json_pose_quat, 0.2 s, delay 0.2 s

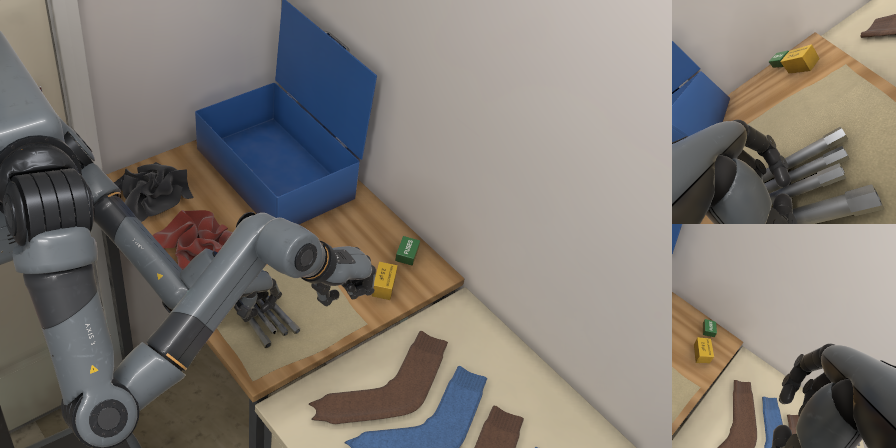R 483 -348 1094, 9 -1 -100, 100 -1 9, 10, tips 17 28 107, 26 65 109, 6 43 75, -13 40 67. L 454 -111 814, 4 -1 -100, -96 -27 -4, 0, tips 17 -35 107, 25 -57 109, 6 -45 65, -13 -42 58. Base. Camera -135 -1134 2242, 43 57 -70, 84 -54 7
{"right": {"position": [0.483, -0.348, 1.094], "rotation": [0.035, 0.712, 0.701, 0.028], "gripper": 0.010, "thumb": [0.017, 0.028, 0.107], "index": [0.026, 0.065, 0.109], "middle": [0.006, 0.043, 0.075], "ring": [-0.013, 0.040, 0.067]}, "left": {"position": [0.454, -0.111, 0.814], "rotation": [0.010, -0.798, 0.603, -0.017], "gripper": 0.000, "thumb": [0.017, -0.035, 0.107], "index": [0.025, -0.057, 0.109], "middle": [0.006, -0.045, 0.065], "ring": [-0.013, -0.042, 0.058]}, "base": [0.000, 0.000, 0.000]}

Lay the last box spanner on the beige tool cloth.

{"right": {"thumb": [0.017, 0.027, 0.107], "ring": [-0.013, 0.041, 0.066]}, "left": {"position": [0.453, -0.111, 0.814], "gripper": 0.005, "thumb": [0.017, -0.031, 0.107], "index": [0.025, -0.060, 0.108], "ring": [-0.013, -0.041, 0.059]}}
